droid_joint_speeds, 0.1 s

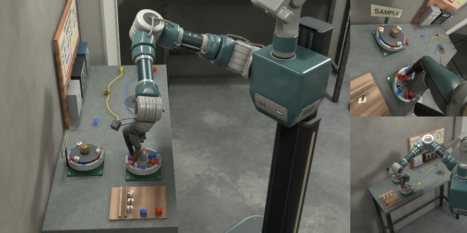R joints 117 36 -126 102 -83 92 -24, 513 -189 72, 2 17 -99, -14 -98 -17, 3, tips 15 33 124, 16 58 125, 7 45 63, -10 42 56, -22 42 51. Torso joints 630. Base. Camera 1256 846 1063, -55 -62 -55, -75 66 1

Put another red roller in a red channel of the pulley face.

[-0.04, -0.06, -0.02, -0.02, -0.01, 0.01, 0.07, 1.00, 0.000, 0.000, 0.000, 0.000, 0.000, 0.000, 0.000, 0.000, 0.000, 0.000, 0.000, 0.000, 0.000, 0.000, 0.000, 0.000, 0.000, 0.000, 0.00]
